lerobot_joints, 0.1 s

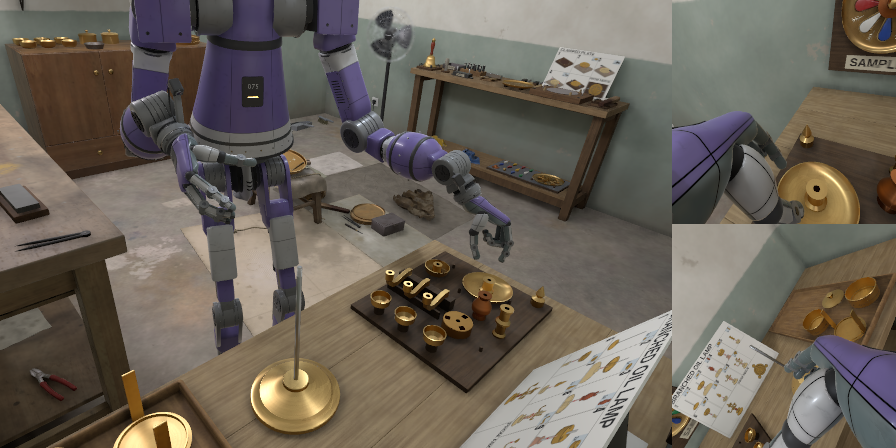R joints -4 10 4 138 32 -62 79, 395 -120 1044, 44 85 -30, 77 -52 -36, 96, tips 15 -12 123, 21 106 124, 4 106 125, -13 107 122. L joints 14 18 17 85 7 -49 56, 480 431 834, 42 -24 -88, -50 -87 0, 25, tips 15 -19 124, 15 -75 125, 6 -44 74, -10 -41 66. Torso joints 525. Base. Camera 1092 -275 1365, -78 39 -49, 41 91 7
{"right_j1.pos": -4.4, "right_j2.pos": 9.8, "right_j3.pos": 4.4, "right_j4.pos": 137.9, "right_j5.pos": 31.8, "right_j6.pos": -61.9, "right_j7.pos": 78.8, "right_grip.pos": 100, "right_thumb_x.pos": 15.0, "right_thumb_y.pos": -12.0, "right_thumb_z.pos": 123.1, "right_index_x.pos": 21.1, "right_index_y.pos": 105.6, "right_index_z.pos": 124.2, "right_middle_x.pos": 4.0, "right_middle_y.pos": 106.3, "right_middle_z.pos": 125.3, "right_ring_x.pos": -12.5, "right_ring_y.pos": 106.7, "right_ring_z.pos": 121.6, "left_j1.pos": 14.2, "left_j2.pos": 18.1, "left_j3.pos": 17.0, "left_j4.pos": 85.3, "left_j5.pos": 6.7, "left_j6.pos": -49.0, "left_j7.pos": 55.5, "left_grip.pos": 26, "left_thumb_x.pos": 14.9, "left_thumb_y.pos": -18.7, "left_thumb_z.pos": 124.1, "left_index_x.pos": 15.2, "left_index_y.pos": -74.7, "left_index_z.pos": 125.0, "left_middle_x.pos": 6.0, "left_middle_y.pos": -43.6, "left_middle_z.pos": 73.9, "left_ring_x.pos": -9.9, "left_ring_y.pos": -40.6, "left_ring_z.pos": 66.2, "t1.pos": 524.7, "forward.pos": 0.0, "left.pos": 0.0, "turn_left.pos": 0.0}

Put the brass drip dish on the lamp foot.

{"right_j1.pos": -4.3, "right_j2.pos": 9.8, "right_j3.pos": 4.4, "right_j4.pos": 137.9, "right_j5.pos": 31.8, "right_j6.pos": -61.9, "right_j7.pos": 78.8, "right_grip.pos": 100, "right_thumb_x.pos": 14.9, "right_thumb_y.pos": -12.0, "right_thumb_z.pos": 123.1, "right_index_x.pos": 21.1, "right_index_y.pos": 105.6, "right_index_z.pos": 124.2, "right_middle_x.pos": 3.9, "right_middle_y.pos": 106.3, "right_middle_z.pos": 125.3, "right_ring_x.pos": -12.6, "right_ring_y.pos": 106.7, "right_ring_z.pos": 121.6, "left_j1.pos": 16.9, "left_j2.pos": 16.9, "left_j3.pos": 15.9, "left_j4.pos": 81.5, "left_j5.pos": 4.5, "left_j6.pos": -47.2, "left_j7.pos": 56.0, "left_grip.pos": 27, "left_thumb_x.pos": 14.6, "left_thumb_y.pos": -18.3, "left_thumb_z.pos": 124.0, "left_index_x.pos": 15.0, "left_index_y.pos": -74.3, "left_index_z.pos": 124.9, "left_middle_x.pos": 5.9, "left_middle_y.pos": -43.0, "left_middle_z.pos": 74.6, "left_ring_x.pos": -9.9, "left_ring_y.pos": -40.6, "left_ring_z.pos": 66.7, "t1.pos": 524.7, "forward.pos": 0.0, "left.pos": 0.0, "turn_left.pos": 0.0}
